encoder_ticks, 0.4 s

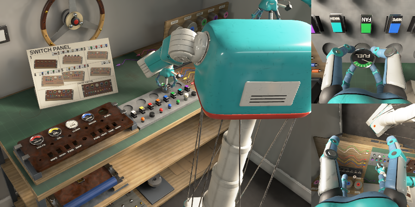R joints 79 47 -46 111 99 -113 -8, 387 -160 474, 0 0 -100, 0 100 0, 126, tips 0 -73 123, 72 0 123, 0 72 123, -72 0 123. L joints 40 24 -43 59 46 -78 19, 504 249 51, 0 0 -100, -99 17 0, 51, tips 0 32 123, 33 0 123, 0 -33 123, -32 0 123. Torso joints 680. Base. Camera -996 509 1111, 78 -11 -62, -9 -99 6
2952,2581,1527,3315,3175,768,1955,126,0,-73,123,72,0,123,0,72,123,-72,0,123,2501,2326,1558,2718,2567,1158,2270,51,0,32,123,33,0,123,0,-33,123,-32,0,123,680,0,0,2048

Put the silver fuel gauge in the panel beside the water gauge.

2952,2581,1527,3316,3175,768,1956,126,0,-73,123,72,0,123,0,72,123,-72,0,123,2493,2370,1576,2821,2580,1093,2300,37,0,13,116,5,0,112,0,-5,112,-5,0,112,680,0,0,2048
